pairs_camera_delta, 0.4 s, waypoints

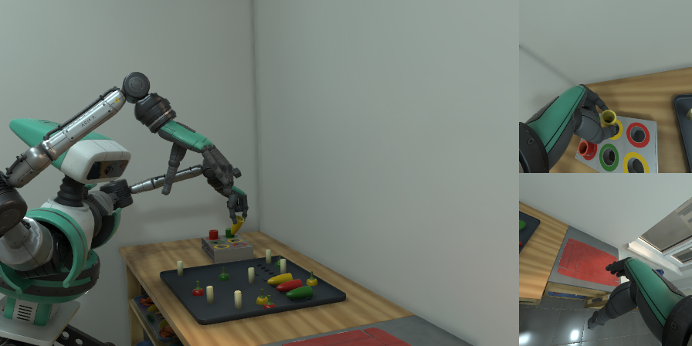R -122 29 1208, 3 99 13, 100 -3 3, 96, tips 15 -12 123, 21 106 124, 4 106 125, -13 107 122, -28 104 102. L -70 161 2187, 11 99 6, -61 12 -78, 18, tips 15 -22 125, 15 -67 125, 7 -43 72, -10 -40 64, -21 -39 58. Base. Camera 579, -3 -99 -13

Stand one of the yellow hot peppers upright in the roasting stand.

R: position x=+0 y=+0 z=+0 rotation rx=+0.0 ry=+0.0 rz=+0.1 | L: position x=+3 y=+20 z=+3 rotation rx=-4.2 ry=+1.3 rz=-5.2 grip=-3 thumb thumb_x=+0 thumb_y=-2 thumb_z=+0 index index_x=+0 index_y=+1 index_z=+0 middle middle_x=+0 middle_y=+0 middle_z=+0 ring ring_x=+0 ring_y=+0 ring_z=+0 little little_x=+0 little_y=+0 little_z=+0 | base forward=+0 left=+0 turn_left=-0.1
